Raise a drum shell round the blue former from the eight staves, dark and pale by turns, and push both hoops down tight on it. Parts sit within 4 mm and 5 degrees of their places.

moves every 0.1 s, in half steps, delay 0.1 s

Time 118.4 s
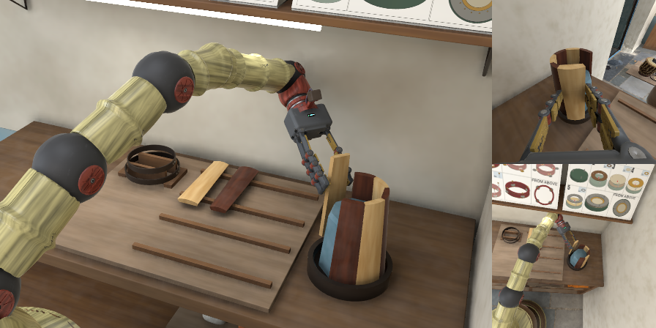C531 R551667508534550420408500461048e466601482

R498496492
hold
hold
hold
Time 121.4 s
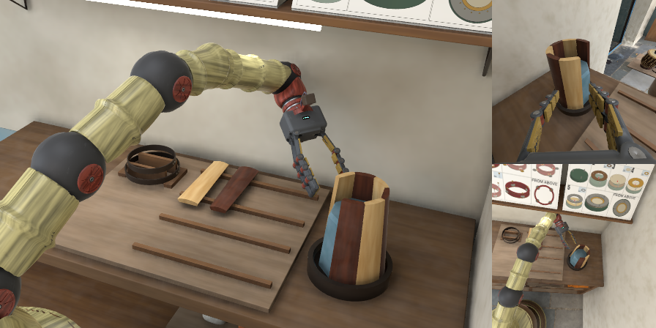C531 R549671511534553422408504462066e465600482

R425512547555518502500
R421518547556522504500
R416526547554524505500
R413526549555526507500
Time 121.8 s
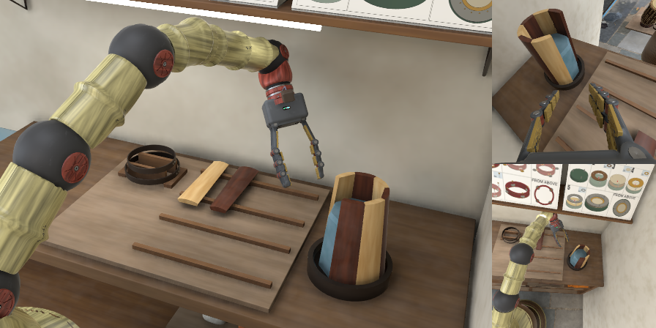C531 R534673522525580445404515477066e458586477

R410528551552530509500
R409528554550532510500
R408532557544534511500
R408534557539536512500
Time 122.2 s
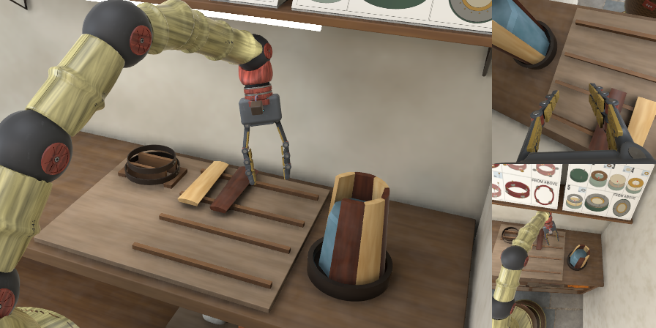C531 R515679533514595473401515503066e451575469

R418540553533534513500
R430546546526532512500
R454550532518524510500
R475548517511518507500
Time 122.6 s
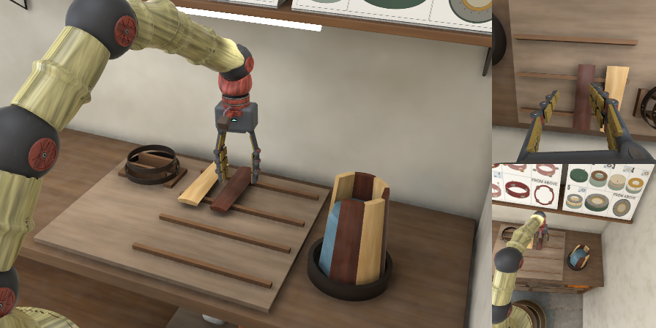C531 R500687544504600492404506527066e446572468

R491530505507510503500
hold
hold
hold
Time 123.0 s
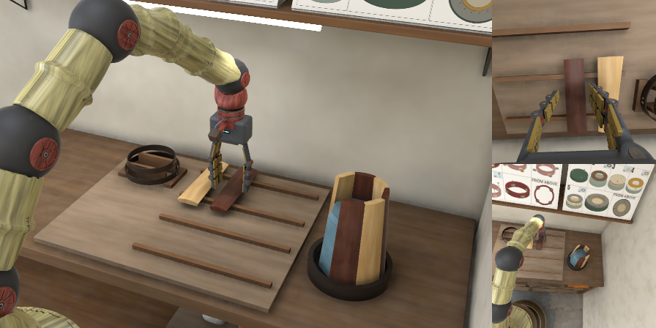C531 R495695548500600499407500538066e447573469

R499510498501500502500
R496522500
R497526499
R499520498
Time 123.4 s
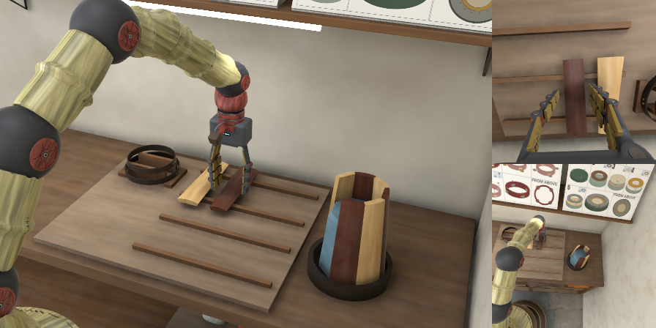C531 R494697548499600499407500538066e447574470

R501510497
hold
hold
hold
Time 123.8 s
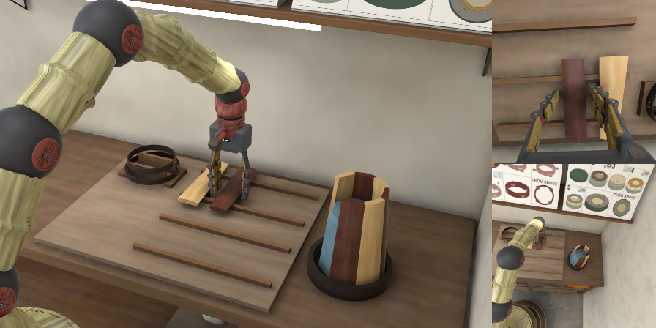C531 R494700548499600499407500537066e448576471

hold
hold
R500496500
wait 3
R501496497502500499470
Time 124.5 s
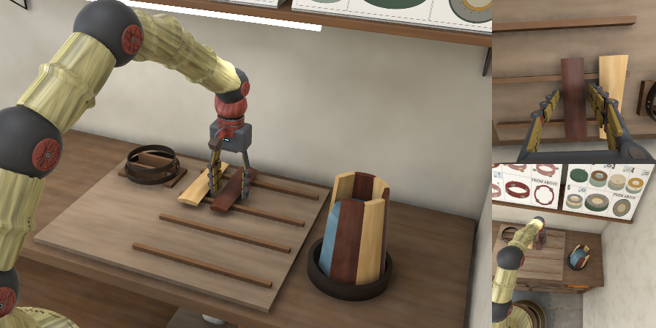C531 R494700548499600499407500537066e448576471

hold
hold
hold
hold
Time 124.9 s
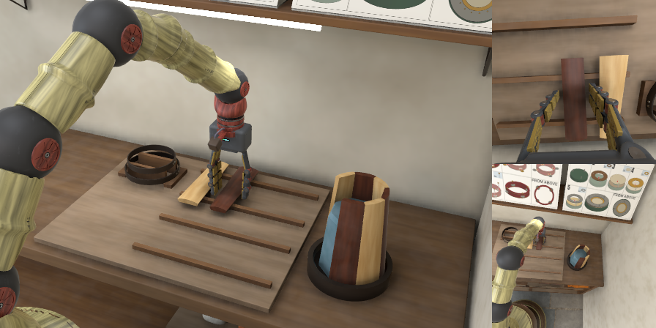C531 R495700548500600500407500537063e447576471

hold
hold
hold
hold
